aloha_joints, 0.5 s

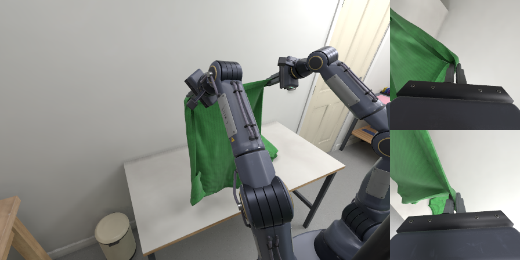R joints -71 25 -56 46 -7 70 -60, 538 -84 724, 82 9 -57, 57 -29 77, 5. L joints -31 9 -11 49 -34 73 127, 538 272 723, 82 8 -57, 47 47 74, 5. Torso joints 589. Base. Camera -78 530 1016, 77 -34 -55, -41 -91 -1
[-0.548, 0.165, -0.188, 0.851, -0.588, 1.280, 2.211, 0.04, -1.231, 0.441, -0.985, 0.806, -0.126, 1.226, -1.054, 0.05, 0.589, 0.000, 0.000, 0.000]

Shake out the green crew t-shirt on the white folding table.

[-0.618, -0.022, -0.158, 1.135, -0.703, 1.244, 2.331, 0.00, -1.490, 0.247, -0.937, 1.097, -0.461, 1.178, -0.841, 0.06, 0.588, 0.000, 0.000, 0.000]
